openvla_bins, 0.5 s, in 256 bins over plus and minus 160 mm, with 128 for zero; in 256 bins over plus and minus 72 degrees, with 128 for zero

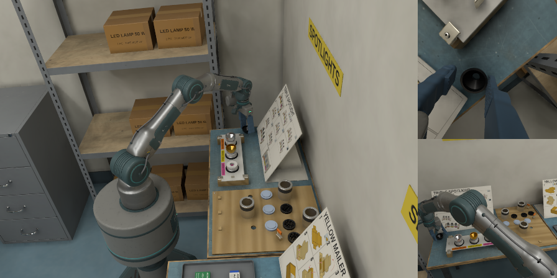R 190 -69 2005, 9 80 59, -49 -48 73, 60. Base. Camera 1183, -10 -80 -60

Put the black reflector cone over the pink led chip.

128 128 128 128 128 128 128 128 128 128
